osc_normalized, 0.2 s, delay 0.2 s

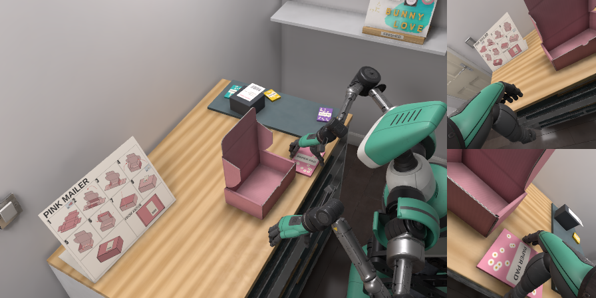R 475 -125 875, 0 0 -100, 97 -24 0, 96, tips 15 -20 119, 21 109 123, 4 113 122, -12 114 118, -28 111 97. L 443 366 1017, 0 0 -100, -100 8 0, 77, tips 15 -1 125, 21 -93 126, 4 -93 125, -12 -93 121, -28 -95 107. Base. Camera 310 1164 2173, 27 -68 -69, -95 -29 -8

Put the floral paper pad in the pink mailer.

[-0.001, 0.002, -0.012, 0.000, 0.000, 0.000, -1.00, 0.000, 0.000, 0.000, 0.000, 0.000, 0.000, 0.000, 0.000, 0.000, 0.000, 0.000, 0.000, 0.000, 0.000, 0.000, 0.000, 0.000, 0.000, 0.000, 0.000, 0.000, -0.61, 0.000, 0.000, 0.000, 0.000, 0.000, 0.000, 0.000, 0.000, 0.000, 0.000, 0.000, 0.000, 0.000, 0.000, 0.000, 0.000, 0.000, 0.000]
